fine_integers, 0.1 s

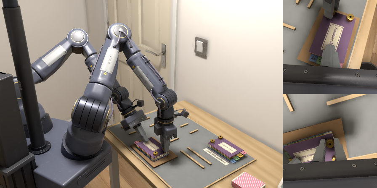R 301 -373 57, 0 0 -100, -55 -84 0, 18. L 312 -269 54, -8 -64 -76, -99 13 0, 0. Base. Camera -619 -853 805, 76 49 -44, 53 -85 -2
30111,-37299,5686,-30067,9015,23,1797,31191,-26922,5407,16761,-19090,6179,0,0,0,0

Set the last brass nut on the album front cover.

30079,-37259,5621,-29803,9816,-13,3297,31131,-26792,4919,16822,-19152,6057,23,1,5,0
